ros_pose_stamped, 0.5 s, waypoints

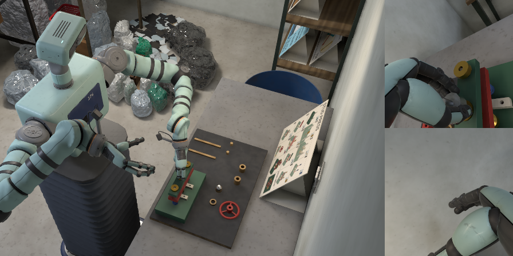R 463 -222 662, 65 71 -28, 71 -69 -9, 81, tips 13 -10 103, 18 89 104, 3 90 105. L 410 67 180, -1 -1 -100, -62 79 0, 22, tips 20 -22 104, 21 -54 105, 6 -59 105. Base. Camera 892 -830 1608, -29 60 -75, 90 44 1
right_pose: {position: {x: 0.4631, y: -0.2217, z: 0.6618}, orientation: {x: -0.748, y: -0.286, z: -0.536, w: 0.267}}
right_gripper: {position: 0.0806}
right_thumb: {thumb_x: 0.0126, thumb_y: -0.0103, thumb_z: 0.1033}
right_index: {index_x: 0.0178, index_y: 0.0890, index_z: 0.1043}
right_middle: {middle_x: 0.0034, middle_y: 0.0896, middle_z: 0.1053}
left_pose: {position: {x: 0.4105, y: 0.0667, z: 0.1804}, orientation: {x: 0.327, y: -0.945, z: 0.004, w: 0.004}}
left_gripper: {position: 0.0217}
left_thumb: {thumb_x: 0.0201, thumb_y: -0.0224, thumb_z: 0.1043}
left_index: {index_x: 0.0208, index_y: -0.0541, index_z: 0.1049}
left_middle: {middle_x: 0.0064, middle_y: -0.0592, middle_z: 0.1055}
base: {forward: 0.0000, left: 0.0000, turn_left: 0.000}

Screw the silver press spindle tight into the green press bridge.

right_pose: {position: {x: 0.4639, y: -0.2201, z: 0.6617}, orientation: {x: -0.748, y: -0.286, z: -0.536, w: 0.267}}
left_pose: {position: {x: 0.4130, y: 0.0696, z: 0.1804}, orientation: {x: 0.328, y: -0.945, z: 0.001, w: 0.003}}
left_gripper: {position: 0.0401}
left_thumb: {thumb_x: 0.0141, thumb_y: -0.0112, thumb_z: 0.1043}
left_index: {index_x: 0.0213, index_y: -0.0669, index_z: 0.1052}
left_middle: {middle_x: 0.0055, middle_y: -0.0681, middle_z: 0.1055}
